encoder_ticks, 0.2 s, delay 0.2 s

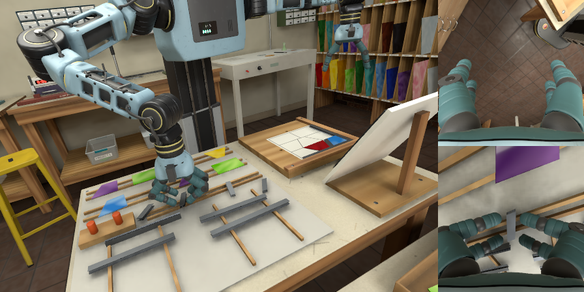R joints 33 75 -63 105 68 -66 -23, 384 -372 858, 1 0 -100, 59 81 1, 22, tips 19 -19 109, 19 19 109, -19 19 110, -19 -19 109. L joints 90 81 -95 120 -92 86 -111, 396 336 1040, 0 0 -100, -86 -51 0, 112, tips 19 66 131, 19 -66 131, -19 -66 131, -19 66 131. Torso joints 797. Base. Camera 818 -554 1211, -74 52 -43, 62 77 -13
2419,2898,1334,3244,2825,1298,1790,22,19,-19,109,19,19,109,-19,19,110,-19,-19,109,3077,2972,969,3411,999,3029,785,112,19,66,131,19,-66,131,-19,-66,131,-19,66,131,797,0,0,2048

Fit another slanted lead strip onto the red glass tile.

2419,2898,1334,3245,2825,1298,1790,5,19,-10,109,19,10,109,-19,10,110,-19,-11,109,3077,2972,969,3411,1000,3029,785,112,19,66,131,19,-66,131,-19,-66,131,-19,66,131,797,0,0,2048
